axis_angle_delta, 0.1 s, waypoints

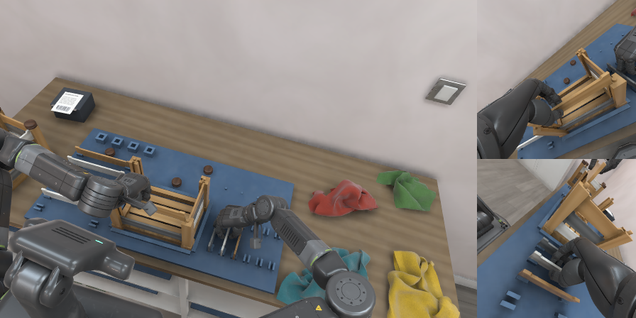R 444 -199 51, 0 0 -100, 1 100 0, 11, tips 15 34 125, 24 59 126, 6 61 125, -10 41 66, -21 39 60. L 388 46 206, 4 -1 -100, -100 1 -4, 2, tips 15 -38 124, 23 -55 125, 6 -55 125, -10 -43 56, -22 -42 51. Base. Camera -29 -242 1003, 64 7 -77, 24 -96 11

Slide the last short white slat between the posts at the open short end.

right position: 0.0 0.0 -0.3; rotation: -0.23 -0.79 -0.57 0.1; gripper: 0.0; thumb: 0.0 0.6 -0.1; index: 0.0 -0.9 -0.1; middle: 0.0 -0.7 0.0; ring: 0.0 0.0 0.0; little: 0.0 0.0 0.0
left position: -0.1 0.0 -0.6; rotation: 0.11 0.36 0.93 0.1; gripper: 0.0; thumb: 0.1 -1.1 -0.4; index: -0.1 0.5 -0.2; middle: 0.0 0.5 -0.2; ring: 0.0 0.0 0.0; little: 0.1 0.1 0.1
base: 0.0 0.0 0.0
